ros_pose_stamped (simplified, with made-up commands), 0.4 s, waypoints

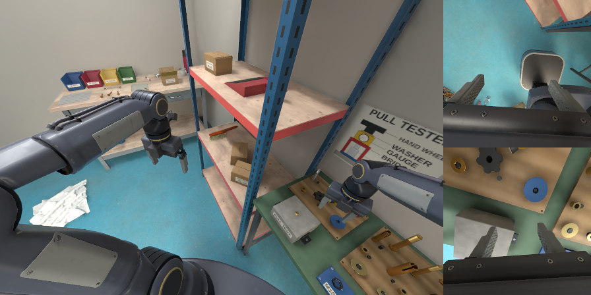R 434 -273 115, 0 1 -100, -41 -91 0, 68. L 331 315 267, 0 0 -100, 0 -100 0, 110. Base. Camera 51 28 666, 71 24 -66, 33 -95 0
right_pose: {position: {x: 0.4336, y: -0.2731, z: 0.1151}, orientation: {x: -0.978, y: 0.208, z: 0.003, w: 0.003}}
right_gripper: {position: 0.0678}
left_pose: {position: {x: 0.3311, y: 0.3147, z: 0.2671}, orientation: {x: 1.000, y: 0.000, z: -0.001, w: 0.001}}
left_gripper: {position: 0.1100}
base: {forward: 0.0000, left: 0.0000, turn_left: 0.000}

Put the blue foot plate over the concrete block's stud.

right_pose: {position: {x: 0.4665, y: -0.3441, z: 0.0519}, orientation: {x: -0.965, y: 0.263, z: 0.000, w: 0.000}}
left_pose: {position: {x: 0.3308, y: 0.3144, z: 0.2673}, orientation: {x: 1.000, y: 0.000, z: -0.001, w: 0.000}}
base: {forward: -0.0001, left: 0.0000, turn_left: 0.000}
